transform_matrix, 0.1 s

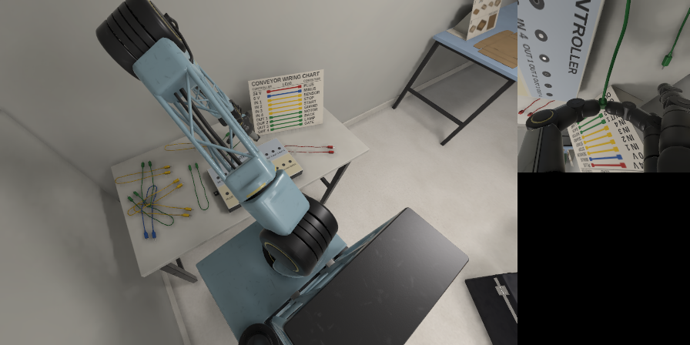R 641 -265 120, 16 -46 -87, 97 21 7, 6, tips 0 -18 157, 30 99 175, 0 12 160, -30 95 176. Base. Head -37 58. Camera -4 162 970, 43 -32 -85, -60 -80 0
matrix: -0.155 0.974 0.164 0.641 0.864 0.215 -0.456 -0.265 -0.480 0.071 -0.875 0.120; gripper: 0.006; thumb: 0.000 -0.018 0.157; index: 0.030 0.099 0.175; middle: 0.000 0.012 0.160; ring: -0.030 0.095 0.176
base: 0.000 0.000 0.000
head: -0.646 1.009

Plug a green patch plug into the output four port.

matrix: -0.109 0.989 0.104 0.632 0.931 0.138 -0.338 -0.269 -0.348 0.060 -0.935 0.119; gripper: 0.000; thumb: 0.000 -0.005 0.150; index: 0.030 0.097 0.175; middle: 0.000 -0.009 0.146
